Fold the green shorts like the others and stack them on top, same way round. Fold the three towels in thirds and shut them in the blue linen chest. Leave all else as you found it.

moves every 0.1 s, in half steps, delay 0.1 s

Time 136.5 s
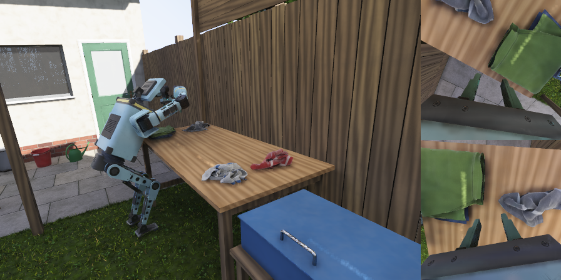C516 R416591823491599509570500572045e438556744 L386591856503600496431499427046e312553879

R567504467504532501500 L539514470500490500500
R564506470504532501500 L538512472499490498500
R558510476505532503500e518504457 L532514476499490498500
R556510479505532503500 L532516474499490498500
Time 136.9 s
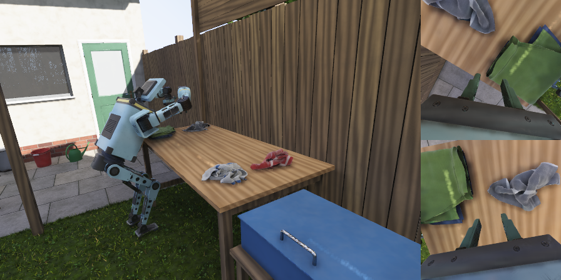C516 R431592816493599515586498551045e444558734 L395594850504600496437500422046e319553876

R557512481502532501500 L532516474499490498500e527496486
R554514484502532501500 L530516476499490498500
R551516489504532501500 L527516479499490498500
R548516492504532501500 L525518480500492500500
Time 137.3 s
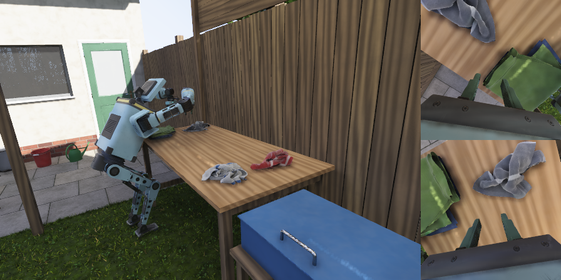C516 R443595812496598519596498529045e447560727 L402598844506600496443500418046e326553873

R547518496504532501500 L526518482499492498500
R544518499504532501500 L526518482499490498500
R542520502504532501500 L522520483500490500500
R539520505505532503500e503504495 L521520485499490498500
